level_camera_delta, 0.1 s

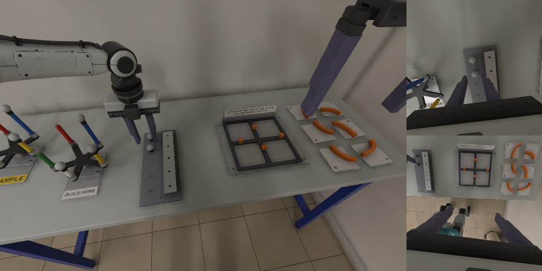R 237 182 226, 0 100 0, 100 0 6, 128. L -183 441 375, 0 100 0, 99 0 15, 42. Base. Camera 515, 0 75 66, 100 0 0

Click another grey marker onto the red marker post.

R500500500 L502514500500500500500 B500500500
